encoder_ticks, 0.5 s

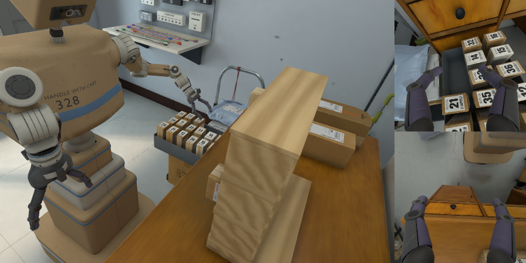R joints 125 42 -105 120 -84 22 76, 349 -279 406, 0 0 -100, 0 100 0, 126, tips 0 -74 146, 0 74 147. L joints -34 40 52 85 -54 5 115, 292 620 209, 78 -5 -62, -15 -98 -12, 72, tips 0 45 146, 0 -44 146. Torso joints 360. Base. Camera 786 -456 915, -36 73 -58, 86 50 8
3473,2529,848,3416,1095,2304,2913,126,0,-74,146,0,74,147,1661,2500,2639,3016,1433,2103,3353,72,0,45,146,0,-44,146,360,0,0,2048

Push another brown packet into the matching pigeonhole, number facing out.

3473,2529,848,3415,1095,2303,2912,126,0,-74,146,0,74,147,1630,2537,2648,2868,1404,2127,3376,72,0,44,146,0,-44,146,360,0,0,2048
